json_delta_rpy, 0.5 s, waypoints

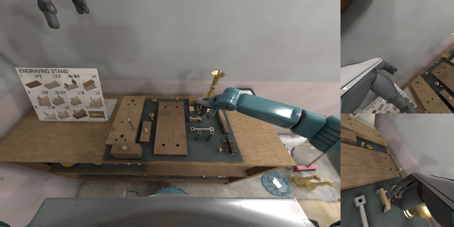R 517 -161 81, 1 -1 -100, 87 49 0, 3, tips 15 37 124, 24 54 125, 6 57 125. L 450 217 520, 0 0 -100, -100 0 0, 96, tips 15 12 123, 21 -106 124, 4 -106 125. Base. Head 0 52. Camera 129 0 580, 61 0 -79, 0 -100 0

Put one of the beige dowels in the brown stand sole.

{"right": {"position": {"x": 60.4, "y": 93.3, "z": 11.7}, "rotation": {"roll": -0.6, "pitch": -0.9, "yaw": 0.0}, "grip": 0.00, "thumb": {"thumb_x": 0.7, "thumb_y": 6.4, "thumb_z": -1.6}, "index": {"index_x": -0.8, "index_y": -2.9, "index_z": -1.0}, "middle": {"middle_x": -0.2, "middle_y": -2.9, "middle_z": -1.4}}, "left": {"position": {"x": -0.2, "y": 0.0, "z": 0.1}}, "base": {"forward": -0.1, "left": 0.0, "turn_left": 0.0}}
